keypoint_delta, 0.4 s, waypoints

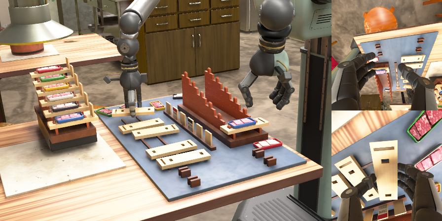R -147 558 1509, 0 100 1, -4 -1 100, 45, tips 0 -32 145, 23 30 146, 0 30 146, -23 30 146. L 227 383 1057, -5 97 25, -98 0 -17, 53, tips 0 36 144, 23 -34 146, 0 -34 146, -23 -34 146. Base. Camera 616, -2 35 94, 100 5 0

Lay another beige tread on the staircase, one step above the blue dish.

R556416477477499519523499481t500522494i500488497m500487497r500488497 L500500500505500501496500499t500500500i500500500m500500500r500500500 B500500500
